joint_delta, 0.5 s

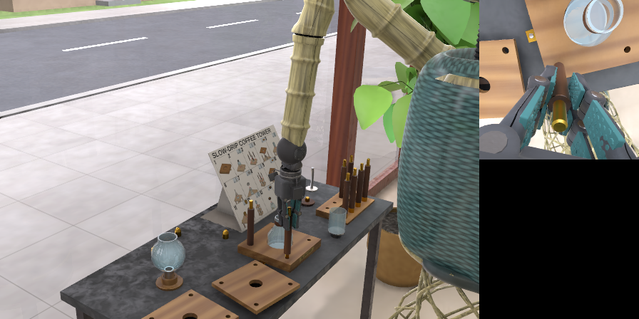R joints 133 -15 19 126 -37 -7 95, 517 -15 157, 0 0 -100, -56 -83 1, 18. Torso joints 715. Base. Camera -118 1305 919, 49 -79 -36, -85 -53 1

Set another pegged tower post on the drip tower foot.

R482483488493504520500482 B500500500
